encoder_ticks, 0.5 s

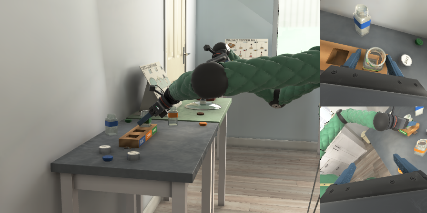R joints 50 39 -36 120 -75 73 -4, 650 -46 1006, -9 87 -49, 91 -13 -39, 110. L joints 85 47 -99 108 -148 69 86, 891 225 817, 75 13 -65, 17 -99 0, 70. Torso joints 542. Camera 112 1831 1188, 39 -90 -17, -92 -40 -1
2613,2495,1640,3408,1189,2874,2002,110,3019,2584,927,3279,369,2838,3029,70,542

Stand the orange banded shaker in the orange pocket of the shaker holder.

2608,2496,1640,3410,1187,2872,1998,110,3036,2593,933,3308,385,2862,3027,70,548
